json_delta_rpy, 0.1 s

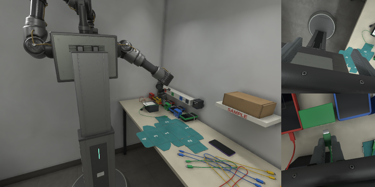R 177 -723 88, -1 -30 -95, -100 1 0, 15. L 260 -59 639, 0 0 -100, 0 -100 0, 110. Base. Camera -950 96 653, 85 -42 -32, -43 -90 3

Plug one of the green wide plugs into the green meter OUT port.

{"right": {"position": {"x": 0.2, "y": 0.5, "z": -11.2}, "grip": 0.00}}
